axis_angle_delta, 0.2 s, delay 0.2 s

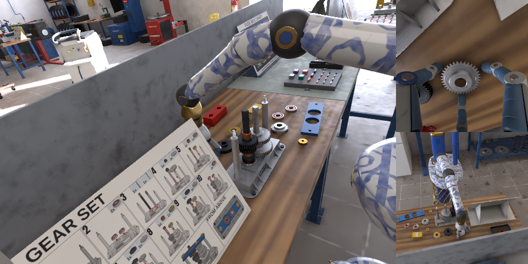R 672 48 15, 0 0 -100, 91 42 0, 85, tips 0 -51 146, 44 25 146, -44 25 147. Base. Camera 230 541 555, 56 -63 -54, -81 -57 -17

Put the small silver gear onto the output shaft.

position: 0.0 -0.1 0.1; rotation: -0.96 0.29 -0.01 0.1; gripper: 8.2; thumb: 0.0 0.3 0.0; index: -0.2 -0.2 0.0; middle: 0.2 -0.1 0.0
